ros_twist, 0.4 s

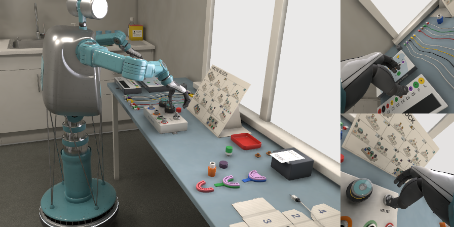R 487 -327 118, 0 0 -100, 95 -33 0, 49, tips 15 14 125, 24 78 126, 7 78 125. L 451 310 165, 0 0 -100, -100 0 0, 54, tips 15 -12 124, 24 -81 125, 6 -81 125. Base. Camera -185 -1861 716, 36 86 -36, 93 -37 3

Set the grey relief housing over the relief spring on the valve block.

right_twist: {linear: {x: 0.031, y: 0.038, z: 0.054}, angular: {x: 0.00, y: -0.01, z: 0.67}}
right_gripper: {position: 0.059}
right_thumb: {thumb_x: -0.001, thumb_y: 0.003, thumb_z: 0.000}
right_index: {index_x: 0.000, index_y: 0.000, index_z: 0.000}
right_middle: {middle_x: 0.000, middle_y: 0.000, middle_z: 0.000}
left_twist: {linear: {x: 0.000, y: 0.000, z: 0.000}, angular: {x: 0.00, y: 0.00, z: 0.00}}
left_gripper: {position: 0.054}
left_thumb: {thumb_x: 0.000, thumb_y: 0.000, thumb_z: 0.000}
left_index: {index_x: 0.000, index_y: 0.000, index_z: 0.000}
left_middle: {middle_x: 0.000, middle_y: 0.000, middle_z: 0.000}
cmd_vel: {linear: {x: 0.000, y: 0.000}, angular: {z: 0.000}}
